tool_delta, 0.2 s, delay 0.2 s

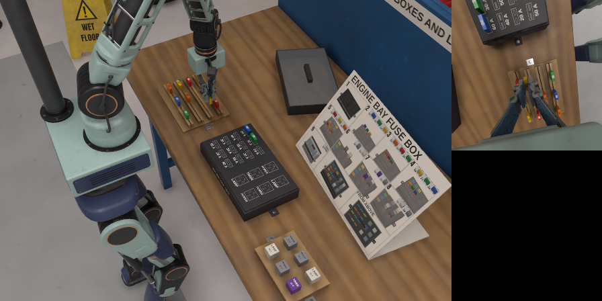R -60 1055 1074, 1 100 0, -89 1 -46, 8. Base. Camera 1156, 0 78 63, 100 1 0

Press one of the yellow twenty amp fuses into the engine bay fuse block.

R585480471500500500492 B500500500
